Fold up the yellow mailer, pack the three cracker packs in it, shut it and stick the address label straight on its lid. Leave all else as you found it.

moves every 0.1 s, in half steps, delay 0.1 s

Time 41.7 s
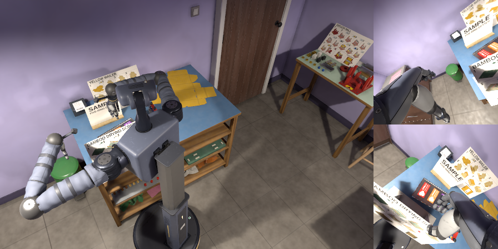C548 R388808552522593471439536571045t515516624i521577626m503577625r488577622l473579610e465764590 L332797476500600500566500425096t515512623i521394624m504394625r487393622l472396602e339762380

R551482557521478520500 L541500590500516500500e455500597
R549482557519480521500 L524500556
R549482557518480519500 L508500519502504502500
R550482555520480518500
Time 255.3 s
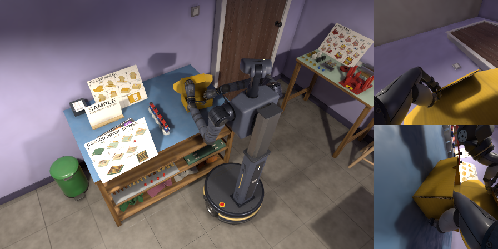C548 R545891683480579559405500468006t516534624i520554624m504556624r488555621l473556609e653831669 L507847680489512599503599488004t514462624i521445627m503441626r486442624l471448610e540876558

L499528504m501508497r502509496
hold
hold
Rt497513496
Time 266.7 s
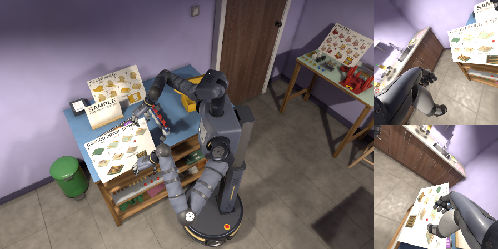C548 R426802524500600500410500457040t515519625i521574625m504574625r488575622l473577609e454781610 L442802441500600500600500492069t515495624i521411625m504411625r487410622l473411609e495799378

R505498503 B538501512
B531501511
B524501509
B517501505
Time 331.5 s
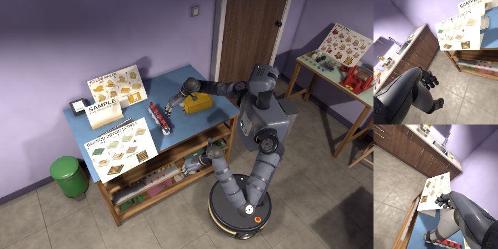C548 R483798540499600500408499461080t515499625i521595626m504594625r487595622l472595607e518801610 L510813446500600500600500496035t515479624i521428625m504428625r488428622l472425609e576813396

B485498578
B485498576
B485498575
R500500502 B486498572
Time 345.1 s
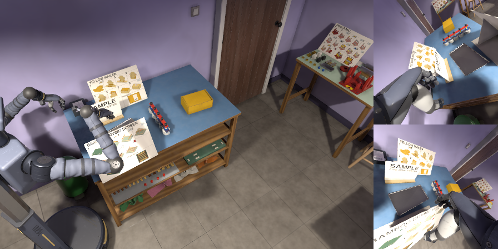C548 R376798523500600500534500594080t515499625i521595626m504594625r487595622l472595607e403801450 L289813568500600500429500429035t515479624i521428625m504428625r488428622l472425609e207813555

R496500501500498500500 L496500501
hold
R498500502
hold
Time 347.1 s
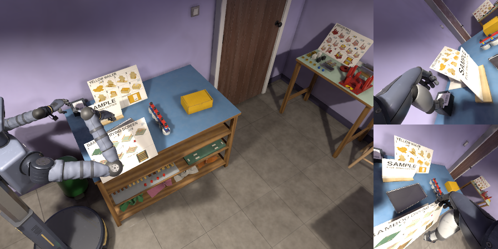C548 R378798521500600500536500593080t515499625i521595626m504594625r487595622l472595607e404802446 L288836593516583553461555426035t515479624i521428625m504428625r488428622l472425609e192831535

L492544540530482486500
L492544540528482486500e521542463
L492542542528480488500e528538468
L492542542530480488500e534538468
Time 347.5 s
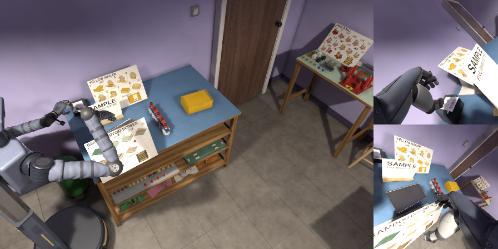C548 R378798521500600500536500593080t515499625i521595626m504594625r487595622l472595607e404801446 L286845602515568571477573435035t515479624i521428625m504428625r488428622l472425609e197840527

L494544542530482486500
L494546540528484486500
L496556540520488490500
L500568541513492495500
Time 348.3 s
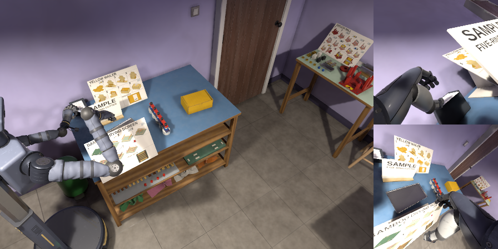C548 R378798521500600500536500593080t515499625i521595626m504594625r487595622l472595607e404801446 L285871621509547588495588453035t515479624i521428625m504428625r488428622l472425609e215848524

L498500500
hold
hold
hold
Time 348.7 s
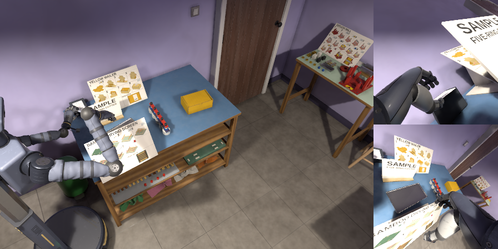C548 R378798521500600500536500593080t515499625i521595626m504594625r487595622l472595607e404801446 L285872621510547588495588453035t515479624i521428625m504428625r488428622l472425609e215848524

L501510522
L503522542500502500500
L503522542
L504518532
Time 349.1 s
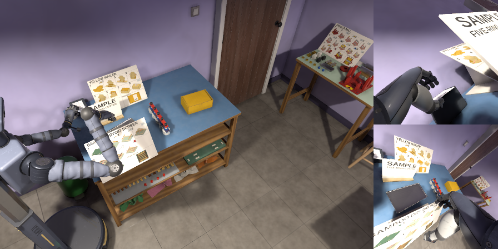C548 R378798521500600500536500593080t515499625i521595626m504594625r487595622l472595607e404801446 L285875627510547588495588454035t515479624i521428625m504428625r488428622l472425609e219847528

L504514528
L503512526
L501508516
hold
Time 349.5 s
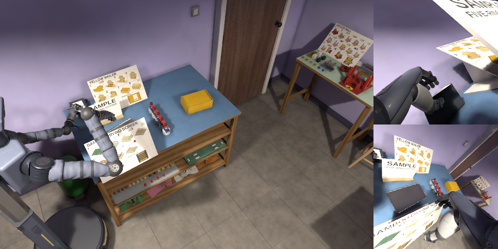C548 R378798521500600500536500593080t515499625i521595626m504594625r487595622l472595607e404801446 L286878633510547588495588454035t515479624i521428625m504428625r488428622l472425609e224846531

hold
hold
Lt500497500i500503500m500503500r500505500l500505500
Lt500496500i500504500m500504500l500506500
Lt500496500i500504500m500504500r500505500l500506500
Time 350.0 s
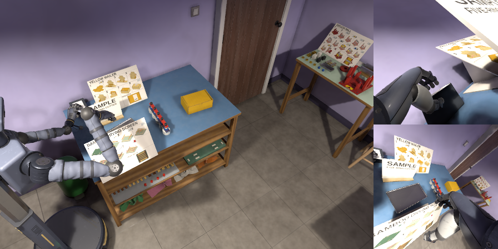C548 R378798521500600500536500593080t515499625i521595626m504594625r487595622l472595607e404801446 L286878633510547588495588453033t515477624i521429625m504430625r488430622l472427609e224846531

Lt500497500i500504500m500504500r500505500l500505500
Lt500497500i500504500m500504500r500505500l500505500
Lt500497500i500504500m500504500r500505500l500505500
Lt500497500i500504500m500504500r500506500l500505500
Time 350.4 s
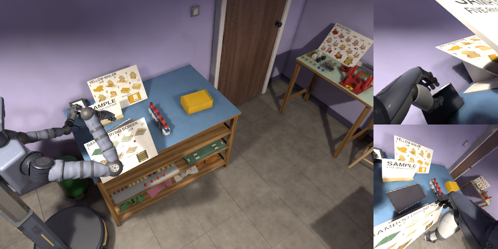C548 R378798521500600500536500593080t515499625i521595626m504594625r487595622l472595607e404801446 L286878633510547588495588453024t515473624i521435625m504435625r488437622l472434609e224846531

Lt500497500i500504500m500504500r500505500l500505500
Lt500497500i500504500m500504500r500506500l500505500
Lt500496500i500504500m500504500r500506500l500505500
Lt499496500i500504500m500504500r500506500l500505500
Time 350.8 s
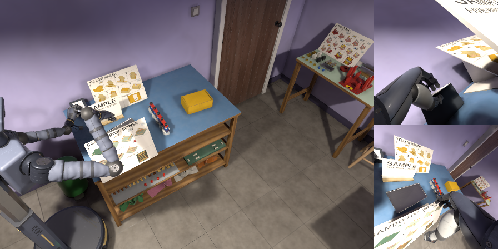C548 R378798521500600500536500593080t515499625i521595626m504594625r487595622l472595607e404801446 L286878633510547588495588453016t516470624i521439625m504440625r488443622l472440609e224846531

Lt499496500i500505500m500504500r500505500l500505500
Lt500496500i500505500m500504500l500504500
Lt500496500i500505500m500505500r500500499
Lt500496500i500505500m500505500r500500499
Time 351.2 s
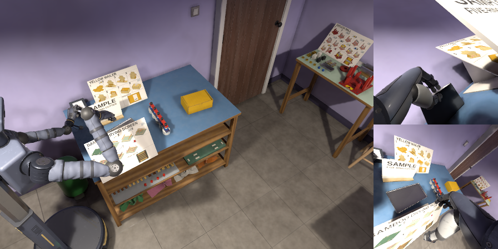C548 R378798521500600500536500593080t515499625i521595626m504594625r487595622l472595607e404801446 L286878633510547588495588454006t515465624i521445625m504444625r488447623l472446609e224846531

Lt500496500i500504500m500505500
Lt500499500i500501500m500501500l500501500
Lt501494498i499503498m500502498l500504500
Lt501489496i499506497m500503498r500501499
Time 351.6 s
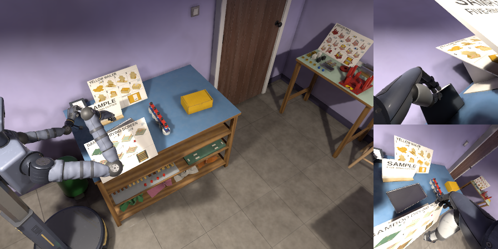C548 R378798520500600500536500593080t515499625i521595626m504594625r487595622l472595607e404801446 L286877633510547588495588454002t515464625i521447626m504446626r488447622l472447609e224846531

Lt501486495i499508497m500505498r500502499
Li500509497m500505498
Lt501489496r500501500
Lm501505497
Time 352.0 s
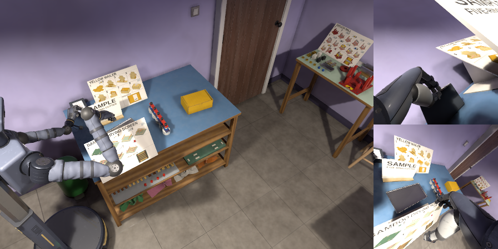C548 R378798521500600500536500593080t515499625i521595626m504594625r487595622l472595607e404801446 L286877633510546588495589454000t515460623i522447626m504447625r488448621l472451609e224846531

Li499509496
hold
L503500493r500501500
L508494488
L512488481
L515480474
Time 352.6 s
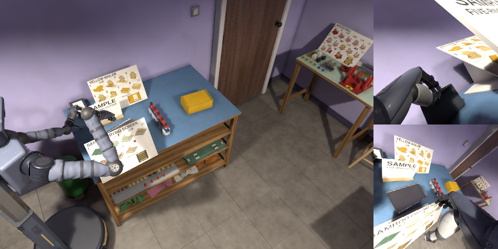C548 R378798521500600500536500593080t515499625i521595626m504594625r487595622l472595607e404801446 L286877633510547588495588454000t515460623i521447625m505448625r488449621l472451609e223846530

L511472475
L510464482
L506452491e480498500
L504438497e476494505
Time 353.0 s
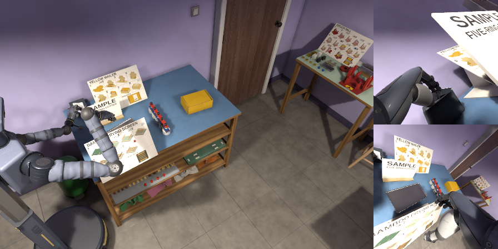C548 R378798520500600500536500593080t515499625i521595626m504594625r487595622l472595607e404802446 L289870627510547588494588453000t515459623i521449625m505448624r488449621l472451609e220847528

L502430498e478494504
L503432493e482494504
L501458496
hold
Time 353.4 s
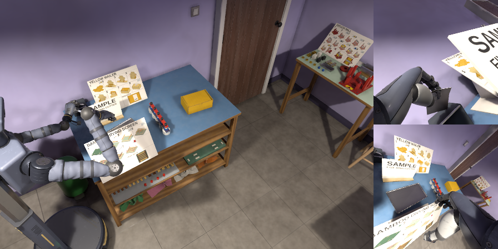C548 R378798521500600500536500593080t515499625i521595626m504594625r487595622l472595607e404802447 L290857627510547588494588453000t515459623i521449625m505448624r488449621l472451609e216846529

L500500502
hold
L500492500
L500458498
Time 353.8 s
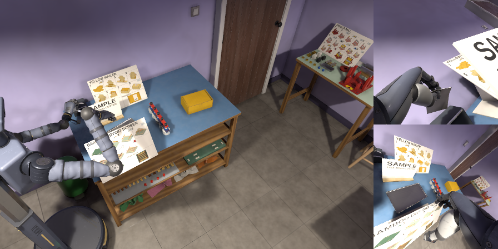C548 R378798521500600500536500593080t515499625i521595626m504594625r487595622l472595607e404802446 L290855627510547588495588453000t515459623i521449625m505448624r488449621l472451609e216846529

L499420496
L500404492500504500500
L503404487500510500500e473480520
L506412480500514500500e468476521
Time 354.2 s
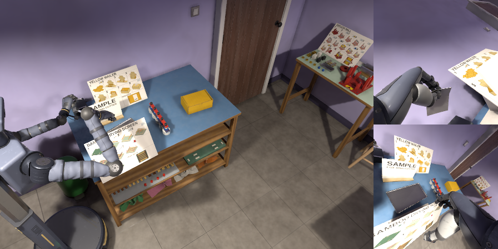C548 R378798521500600500536500593080t515499625i521595626m504594625r487595622l472595607e404802447 L290839626512547587494588453000t515459623i521449625m505448624r488449621l472451609e212843532

L508422472500518500500e467476517
L512442459500524500500e457476509
L514460448502532500500
L515468446502534500500
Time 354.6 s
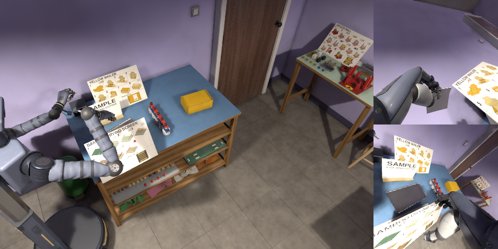C548 R378798521500600500536500593080t515499625i521595626m504594625r487595622l472595607e404802447 L292825620523547585488588454000t515459623i521449625m505448624r488449621l472451609e205839534

L515470446500534500500t502491497r500501500
L517470445500536500500
L517468445500536500500
L517468445500536500500
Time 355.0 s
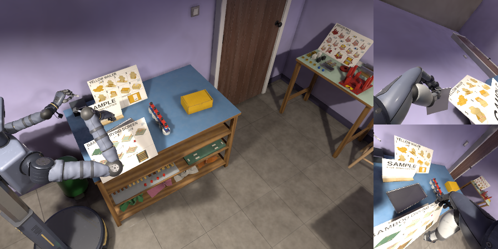C548 R378798521500600500536500593080t515499625i521595626m504594625r487595622l472595607e404802446 L297817606547547575475588461000t515459623i521449625m505448624r488450621l472451609e192831535

L517470445498536500500
L518470447498534498500e466456513
L518468447500534498500
L518468447500536500500
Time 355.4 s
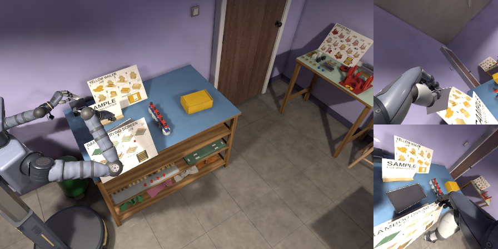C548 R378798521500600500536500593080t515499625i521595626m504594625r487595622l472595607e404802446 L301811595563547562467588467000t515459623i521449625m505448624r488450621l472451609e186824537

L518466447500536500500
L518468447500534500500
L517470452500532500500
L510482471500520500500
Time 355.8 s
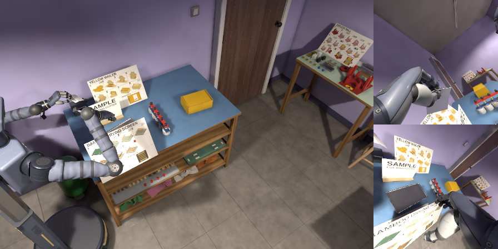C548 R378798521500600500536500593080t515499625i521595626m504594625r487595622l472595607e404802446 L307803581578547541458588478000t515459623i521449625m505448624r488450621l472451609e181814540

hold
L500500498500502500500
L500500500
L500498500
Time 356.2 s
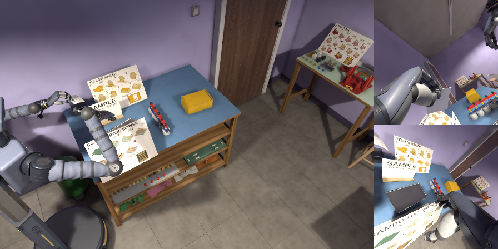C548 R378798521500600500536500593080t515499625i521595626m504594625r487595622l472595607e404802446 L307802578580547536457588481000t515459623i521449625m505448624r488450621l472451609e181813540

R500490500e500490500 L500490500e500490500
R500474500e500474500 L500474500e500474500
R500458500e500460502 L500460500e500460500
R500450498e501454504 L500450500e498452502
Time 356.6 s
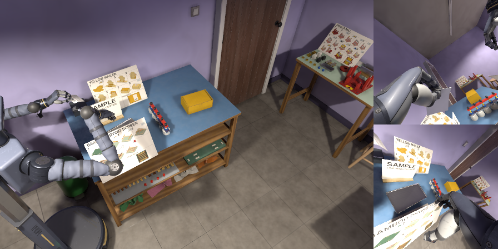C548 R378796521500600500536500593080t515499625i521595626m504594625r487595622l472595607e404799447 L308799578580547536457588481000t515459623i521449625m505448624r488450621l472451609e181810541

R500448498e501452504 L498448500e499450504
R500456500e500458502 L500456500e498456502
R500460500e500460500 L500460500e500460500
R500468500e499464496 L500468500e501468496
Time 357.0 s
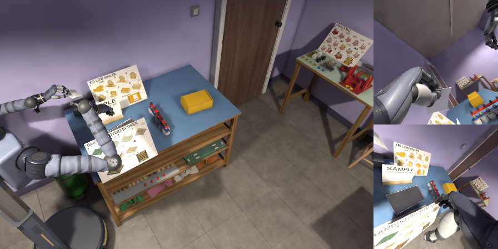C548 R378784521500600500536500593080t515499625i521595626m504594625r487595622l472595607e404787447 L307787578580547536457588481000t515459623i521449625m505448624r488450621l472451609e181797541

R500482500e499476494 L500482498e501482494
Le501496496
hold
hold
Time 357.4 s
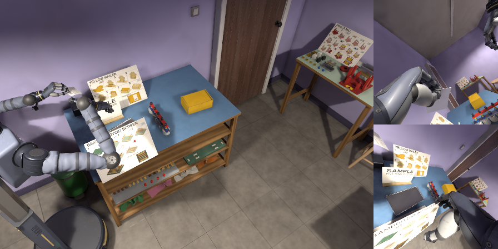C548 R378781521500600500536500593080t515499625i521595626m504594625r487595622l472595607e404784446 L307784578580547536457588481000t515459623i521449625m505448624r488450621l472451609e181795540

hold
hold
B499500498
Lt503491497r500501500 B498500492
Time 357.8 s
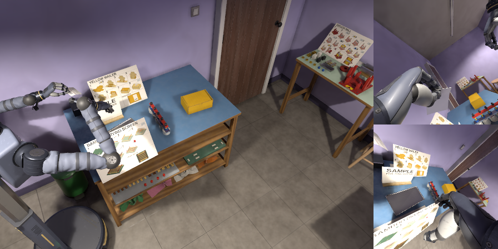C548 R378781521500600500536500593080t515499625i521595626m504594625r487595622l472595607e404784446 L307784578580547536457588481000t515459623i521449625m505448624r488450621l472451609e181795540

B496500484
B494500475
L504498497 B492500468
R501498496 B490500461
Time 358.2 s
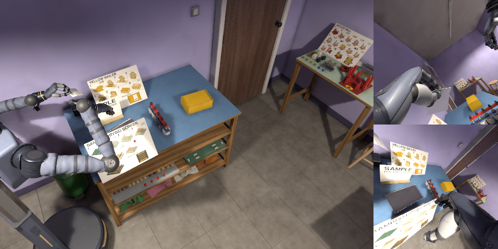C548 R380781515500600500540500592080t515499625i521595626m504594625r487595622l472595607e403784439 L312784575582547533456588482000t515460623i521449625m505448624r488451621l472451609e184795543

B488500455
L500500498 B486501448
R499500496 B485501442
B483501438
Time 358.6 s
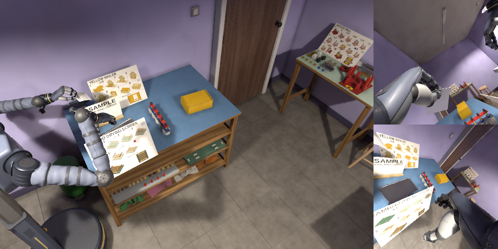C548 R387781492500600500554500584080t515499625i521595626m504594625r487595622l472595607e396784410 L330784562586547520454588490000t515460623i521449625m505448624r488451621l472451609e200795551

B482501434
L500498498 B481501428
B480501424
B479502421
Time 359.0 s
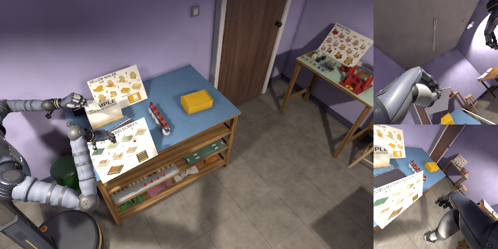C548 R390781460500600500570500571080t515499625i521595626m504594625r487595622l472595607e382784377 L349784541588547502453588499000t515460623i521449625m505448624r488451621l472451609e220795557

B479502419
B479502418
B478502418
L500500500 B478502417
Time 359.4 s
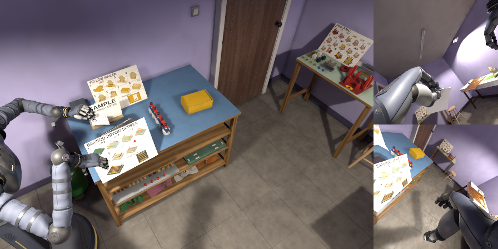C548 R387781427500600500584500554080t515499625i521595626m504594625r487595622l472595607e364784352 L364784515586547483454588509000t515460623i521449625m505448624r488451621l472451609e239795558

R498498500 B478502418
B478502419
B479502421
B480502424
